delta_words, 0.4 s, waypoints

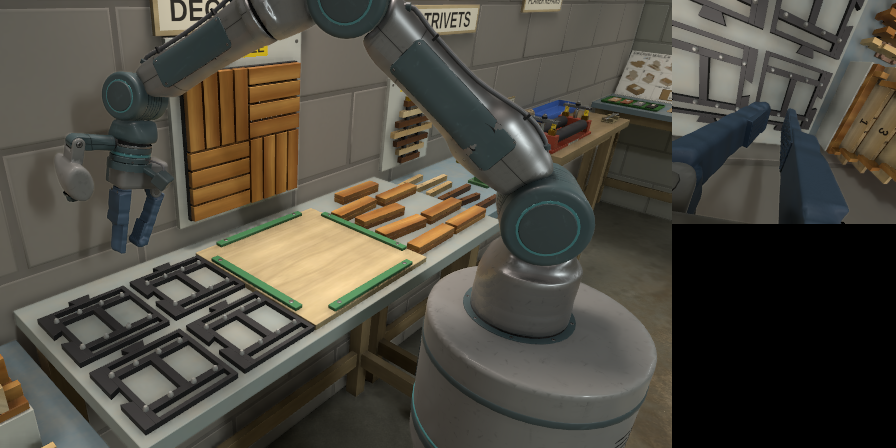R -341 438 797, -14 98 -17, -65 -22 -73, 19. Base. Camera 582, 2 43 90, 100 -5 0

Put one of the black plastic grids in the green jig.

R left 33 down 83 near 35 tipnear 3 tipleft 3 close 1 B500500500
